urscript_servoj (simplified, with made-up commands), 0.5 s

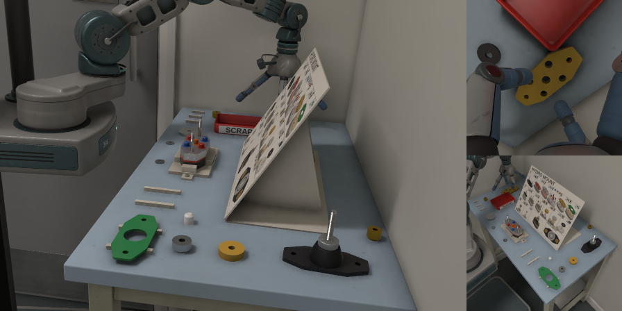R joints -63 39 53 58 0 69 -59, 605 351 58, 0 0 -100, 13 99 0, 50, tips 0 -34 158, 124 0 138, 0 34 158, -124 0 139. Torso joints 595. Base. Camera 395 -987 430, 6 93 -37, 100 -3 7
servoj([-1.0940, 0.6831, 0.9164, 1.0186, 0.0026, 1.2033, -1.0311])
rq_move(176)
set_thumb([0.000, -0.034, 0.158])
set_index([0.124, 0.000, 0.138])
set_middle([0.000, 0.034, 0.158])
set_ring([-0.124, 0.000, 0.139])
set_torso([0.595])
set_base([0.000, 0.000, 0.0000])

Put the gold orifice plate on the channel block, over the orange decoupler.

servoj([-1.0979, 0.6823, 0.9525, 1.0344, 0.0027, 1.1512, -1.0169])
set_ring([-0.123, 0.000, 0.138])
set_base([0.000, 0.000, -0.0005])
